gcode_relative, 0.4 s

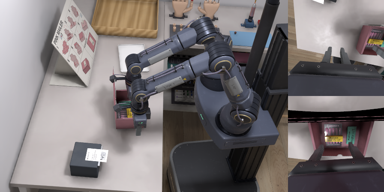R 506 5 88, 2 2 -100, 3 -100 -2, 78. L 506 207 136, 0 0 -100, -2 -100 0, 26. Base. Camera 705 1253 1393, -14 -69 -71, -99 15 5

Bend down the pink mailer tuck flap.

T1 G91 G1 X-7.1 Y-18.9 Z17.1 A2.7 B-4.0 C15.5 S39.9
T2 G91 G1 X3.2 Y-28.3 Z25.2 A0.1 B-0.2 C-12.8 S40.4
